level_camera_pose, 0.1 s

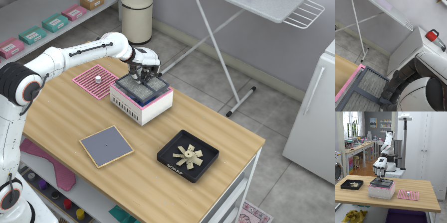R -37 1173 1330, 5 100 3, 74 -6 67, 7, tips 21 51 177, 34 78 178, 9 79 178, -15 61 79, -31 60 72. Base. Camera 1318, 4 71 70, 100 -6 0
R491793582505600503574494567007t500500500i500500500m500500500r500500500l500500500 B500500500

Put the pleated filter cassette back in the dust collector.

R491794582507600504574492566000t503519494i498489496m499492497r501500500l501500500
